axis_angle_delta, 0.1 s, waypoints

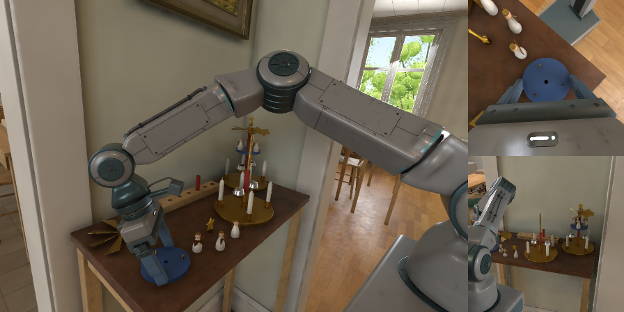R 480 304 17, -23 -33 -91, -82 57 0, 95. Base. Camera 103 500 369, 69 -67 -27, -67 -73 9

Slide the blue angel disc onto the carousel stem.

position: 0.1 -1.4 8.0; rotation: 0.00 -0.01 -1.00 10.0; gripper: 8.5
base: 0.0 0.0 0.0
